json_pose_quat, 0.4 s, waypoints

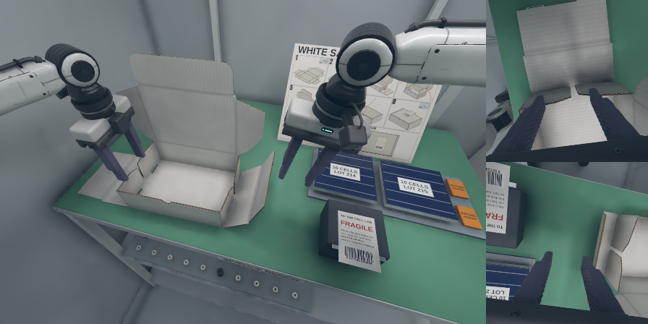R 443 -115 1006, 4 15 -99, 23 96 16, 47. L 528 292 947, 1 0 -100, 97 -22 1, 72. Base. Head 0 48. Camera 148 -1 1376, 67 0 -74, 0 -100 0
{"right": {"position": [0.443, -0.115, 1.006], "rotation": [0.012, 0.119, 0.990, 0.078], "gripper": 0.047}, "left": {"position": [0.528, 0.292, 0.947], "rotation": [0.004, 0.782, 0.623, 0.002], "gripper": 0.072}, "base": [0.000, 0.000, 0.000], "head": [-0.001, 0.836]}

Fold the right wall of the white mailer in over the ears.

{"right": {"position": [0.446, -0.102, 0.936], "rotation": [0.016, 0.118, 0.984, 0.131]}, "left": {"position": [0.526, 0.294, 0.937], "rotation": [0.000, 0.783, 0.622, 0.002]}}
